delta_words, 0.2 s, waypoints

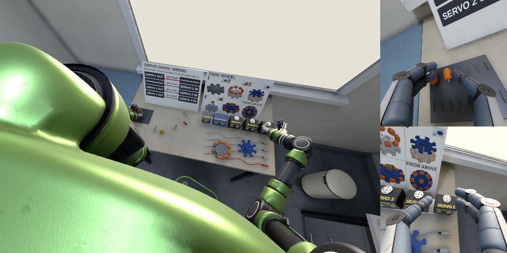R 476 742 379, 24 53 81, 95 -29 -10, 43, tips 0 -30 145, 12 29 147, -12 29 147. L -380 880 573, 4 61 79, 83 43 -37, 26, tips 0 22 145, 12 -21 147, -12 -21 147. Base. Camera 939, 0 90 44, 100 0 0

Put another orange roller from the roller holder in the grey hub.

R right 0t500500500i500500500m500500500 L right 2 down 5 away 3t500499500i500500500m500500500 B500500500
